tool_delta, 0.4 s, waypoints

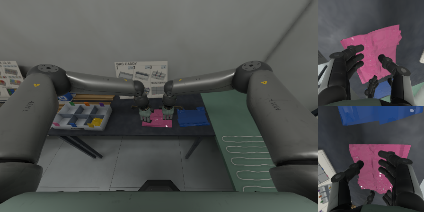R 57 625 466, 1 96 28, 0 28 -96, 35, tips 0 -27 145, 23 26 147, 0 26 147, -23 26 147. L -73 623 443, 9 97 22, 26 -24 94, 35, tips 0 27 145, 23 -25 146, 0 -25 146, -23 -25 147. Base. Head 0 49. Camera 1430, 0 76 66, 100 0 0

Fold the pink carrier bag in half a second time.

R513453513513500500501t500499500i500500500m500501500r500500500 L503522504494490532501t500500500i500499500m500500500r500500500 B500500500
